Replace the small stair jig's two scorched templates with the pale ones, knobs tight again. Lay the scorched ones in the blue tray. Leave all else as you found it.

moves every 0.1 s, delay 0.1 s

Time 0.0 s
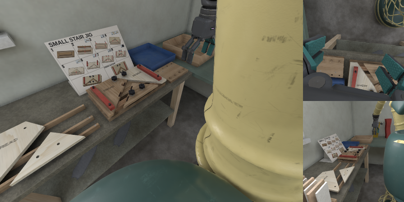C547 R549563369499600501416500446112e505451272 E467547

hold
B499500503
B495500512
B489500525
R499499499 B484499537
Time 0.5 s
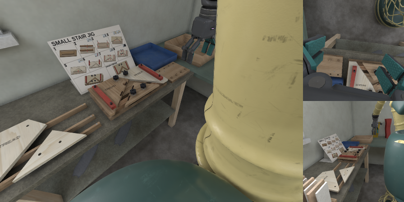C547 R549563369499600500416500446112e506450272 E467547

B480499548
R498500500 B477499556
B473498564
B470498571
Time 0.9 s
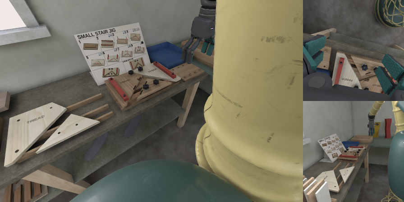C547 R549563369499600500416500446112e506451273 E467547

B468498574
B467498577
R500500500 B467498577
B468498575
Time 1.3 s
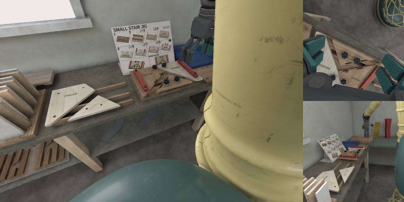C547 R549563369499600500416500446112e506451273 E467547

B470498571
B473498564
B476498556
B480499546
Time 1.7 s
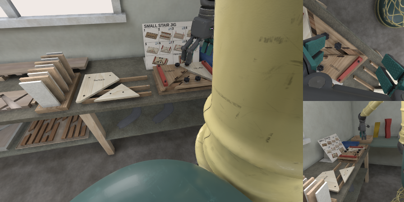C547 R549563369499600500416500446112e506451273 E467547

B485499535
R501500500 B490499524
R501500500 B495499512
B497499499
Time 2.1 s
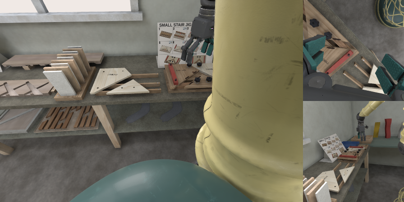C547 R549563369500600501416500446112e505451272 E467547

R501500500 B495500485
B490500471
R502499498 B486500458
R502499498 B482500446
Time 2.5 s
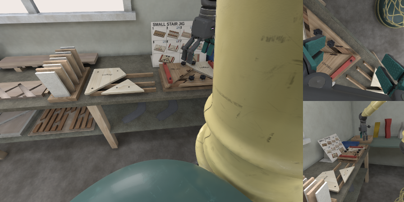C547 R549563369499600500416500446112e504451272 E467547

B478501436
B476501428
R501499499 B475501425
R500500500 B474502423
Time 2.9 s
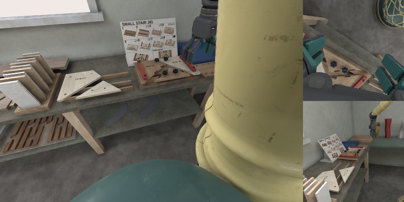C547 R550563369499600500416500446112e503450273 E467547

B473502423
B474502427
B477501434
B481501444
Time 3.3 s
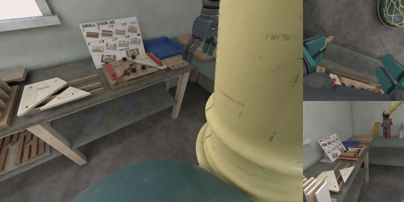C547 R550563369499600501416499446112e504450273 E467547

B484501454
B488500467
R498499500 B493500482
hold
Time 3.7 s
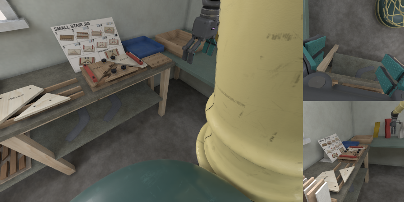C547 R550563369499600501416499446112e505450272 E467547

R497500501
hold
hold
hold
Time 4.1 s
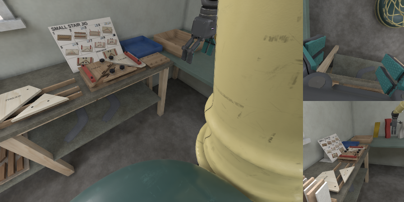C547 R549563369499600501416500446112e506450272 E467547

B500500500 E500496
E500482
E500459
E500432
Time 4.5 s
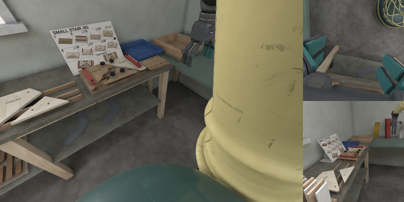C545 R549563369499600501416500446112e505451271 E467545

E500405
E500380
E500360
E531374
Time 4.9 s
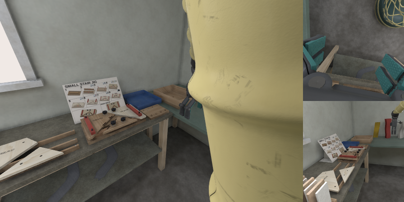C521 R548574366499600501416500446112e505462268 E467521

E587419
E635462
E621527
E575585
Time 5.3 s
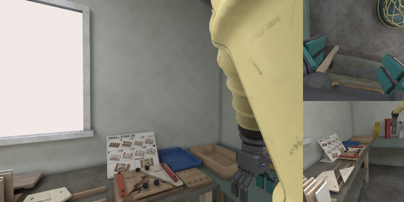C501 R595583341499600501402500478112e521471265 E487501

E532622
E510629
E503615
E501593
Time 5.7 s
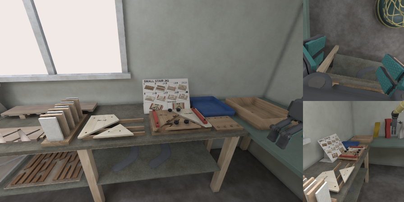C528 R614571321500600501400500497112e527458259 E497528

E501566
hold
hold
hold
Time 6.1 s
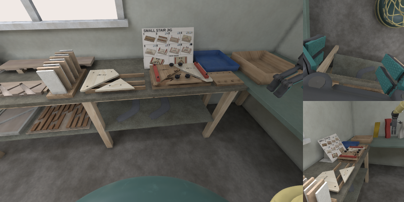C544 R615564322500600501400500498112e527452261 E498544

hold
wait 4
R499500502
R499502507502501500500
R499505513504503501500
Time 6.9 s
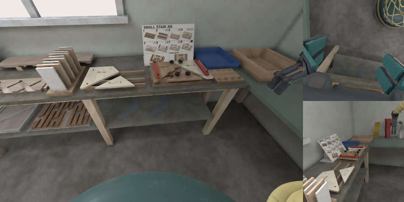C545 R615563323500600501400500498112e527451262 E498545

R498507519505505501500e512498502
R497509525507506501500e515498502
R496510531508508502500e518498503
R494511537510510503500e521498504
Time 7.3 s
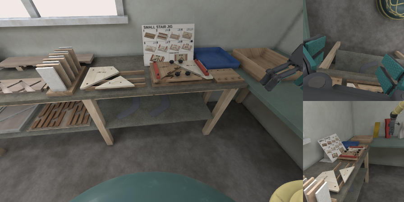C545 R615566331499600508400498504112e532451263 E498545

R493512542512512504500e525497504
R491511546513514505500e528497504
R489511550514516507500e531498504
R487510553515518509500e534499504
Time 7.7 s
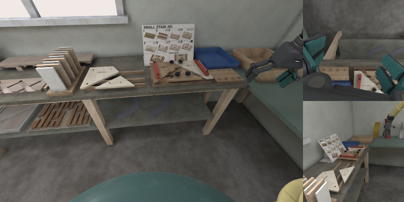C545 R612572348496597523403491521112e541450266 E498545

R486508554515520510500e537500504
R485506554515522512500e540500504
R484504553515524514500e542502504
R484502552514526516500e545503503
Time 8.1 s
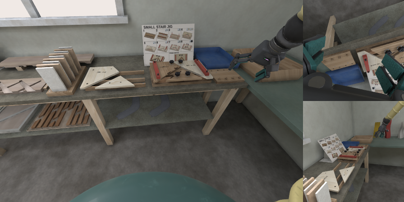C545 R606575372493589544415471545112e555450269 E498545

R484499549513528518500e547505502
R484497546512529520500e548506502
R485495542511530522500e549508502
R487494537510531523500e551510501
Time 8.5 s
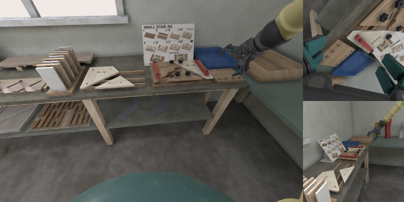C545 R600576393493578562450444566112e572453272 E498545

R488495531508531524500e552512501
R489495526505531525500
R490495521503531526500
R490494516502530526500
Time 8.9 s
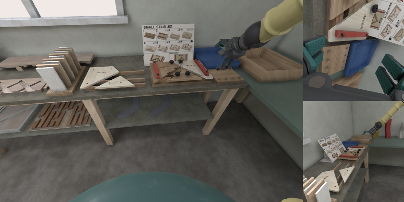C545 R595574407499570572506428570112e587457275 E498545

R492494511500528525500e546518499
R490495507498527524500e535516501
R488496503497525524500e533516501
R490497499496524522500e530515501
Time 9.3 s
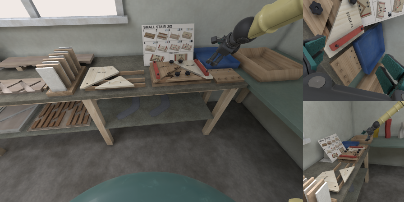C545 R590572412504571571560441555112e608464274 E498545

R491497497495522521500e528516501
R489497496494519519500e526516500
R489497493494517517500e523515500
R491497492494515515500e521513499
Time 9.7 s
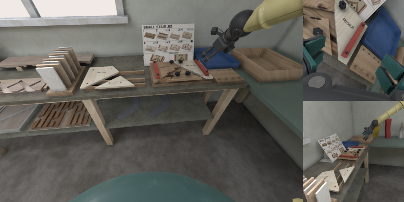C545 R586571411504577564589469532112e620471274 E498545

R492496493494513513500e519512499
R492496494495510512500e516511500
R493497494496508509500e513509500
R495498495496506507500e510507500
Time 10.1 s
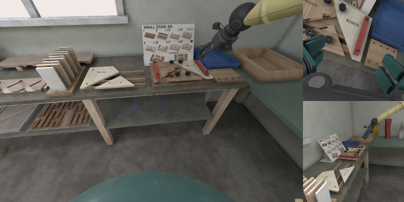C545 R582570408499582557598491515112e628476274 E498545

R496499496497504505500e506506500
R497499498499502502500e504504500
Re502501500
hold
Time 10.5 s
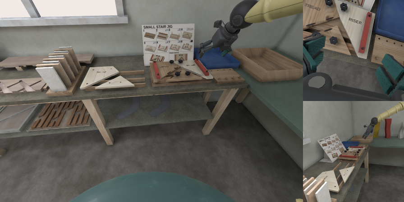C545 R581569406497584554600498508112e630478274 E498545

hold
hold
hold
R498500501
R496501501499501501500
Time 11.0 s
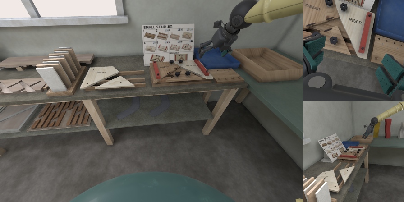C545 R581569406497584554600498508112e631478274 E498545

R494502502498502501500e501504506
R492502503498503501500e502506509
R491503504498504502500e501506511
R489504504498504503500e501506512
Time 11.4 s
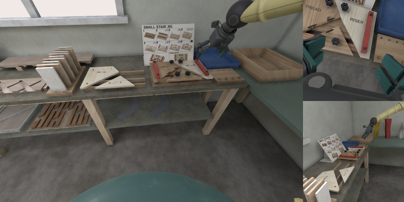C545 R578570407498585552600500505112e631479276 E498545

R486504505497505503500e501508514
R485506505497506503500e501510517
R484506506497507503500e501511518
R483506506496507503500e501512520
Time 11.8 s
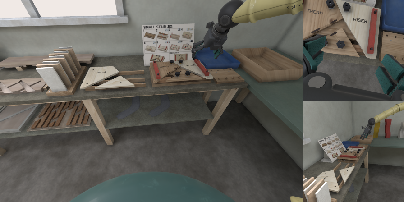C545 R572572409498587548600505496112e631483283 E498545

R482506506496508504500e502514521
R482507506496509504500e503516522
R482506505496510504500e502518522
R482506506495511505500e502519523
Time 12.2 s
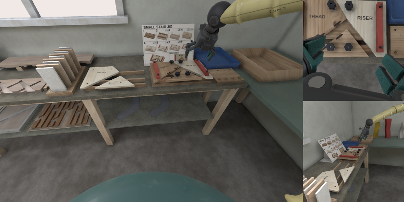C545 R565575412499590543598509483112e631488292 E498545

R482506505495512505500e502520523
R483506505496512505500e503521523
R484506505496513505500e503524523
R486505505495514505500e503525523
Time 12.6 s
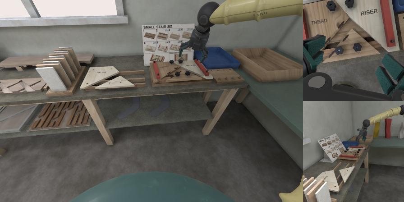C545 R557577414500593537592514464112e632497302 E498545

R487505505495515505500e503526522
R489504504495515505500e503526521
R491504504495515505500e503527520
R493504503495516504500e503528519
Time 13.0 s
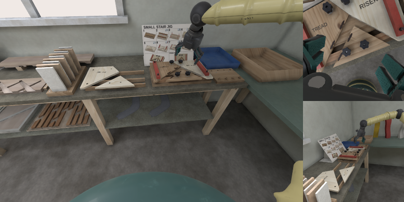C545 R552579417500596529581517443112e633508311 E498545

R495504503495517504500e504529518
R497504503496517504500e504529516
R500503503496517504500e504528514
R502503502495517504500e503527513
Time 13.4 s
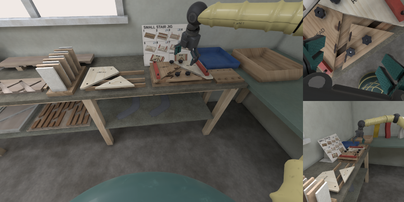C545 R550581418501597522562517424112e635520319 E498545

R504503502495516503500e503527512
R505504501495516502500e503527511
R507504501495516502500e503526510
R508503501495516502500e503526509
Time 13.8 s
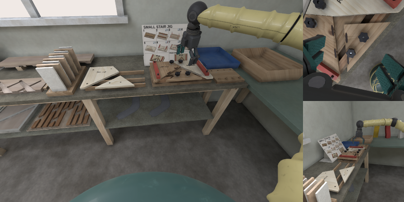C545 R553582419501599515540513409112e636532324 E498545

R508503501496515502500e503523507
R509504501496514502500e503521505
R509504500496513501500e502519505
R510504500496512501500e503520504
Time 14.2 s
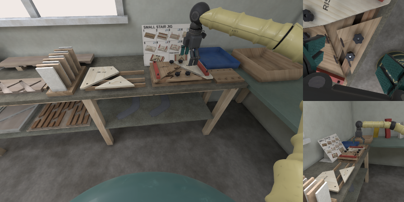C545 R557583419500600508519508402112e638542327 E498545

R509503500496511501500e502518504
R509503499497509500500e502513502
R508502499497508500500e501510502
R506501499498507500500e501510502
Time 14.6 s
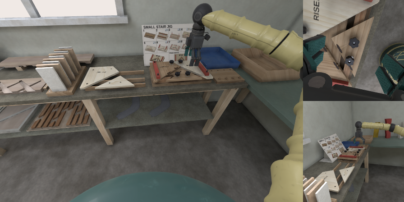C545 R561585419500600503503503400112e639549329 E498545

R505502500498506500500e501508501
R504502499498504500500e501508501
R502501499499502500500
R500499500500501500500
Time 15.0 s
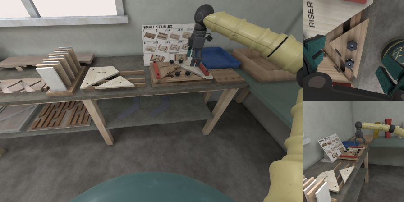C545 R563585419500600500495500400112e640553329 E498545

hold
hold
hold
R499505500500503500488
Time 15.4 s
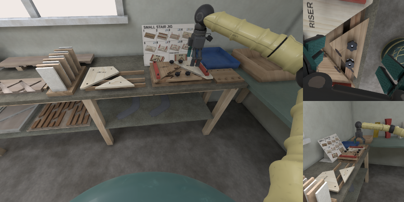C545 R563585419500600500495500400112e640553329 E498545

R498511500500507500470
R497515500500508499500
R497516500500508499471
R496517500500508500500
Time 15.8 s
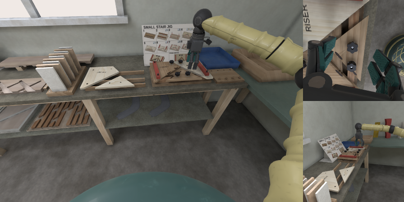C545 R562590419500600500485500401078e640555329 E498545

R497517501500508500478
R498517501500508500500
R497517501500508500490
R497516500501508500500
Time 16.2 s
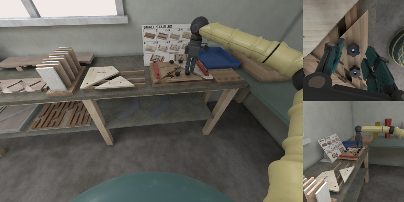C545 R561598420500600500473500404045e640557330 E498545

R498515500501507500500e502510500
R500511499500507500500
R500507500500507500500
R499503500500505500500
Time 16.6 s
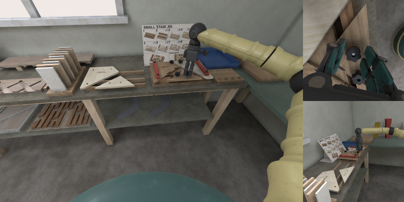C545 R561604420500600500462500407043e640560330 E498545

hold
hold
R500500499500500500476
hold
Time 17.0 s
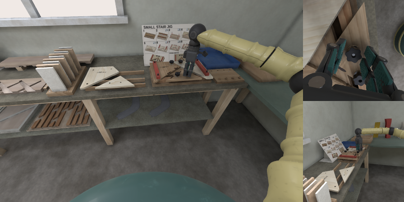C545 R561605420500600500459500409043e640560330 E498545

R499499500
hold
R499499500500496500500
R499499500500478500500
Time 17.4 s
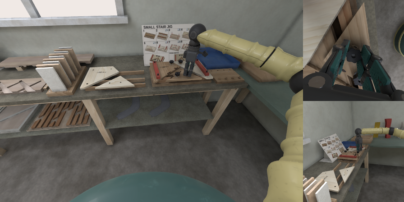C545 R561605420500600500460500408028e640560330 E498545

R499499500500459500500
R499499500500451500500e500503500
R499499500500449500500
R499499499500449500500e500505501
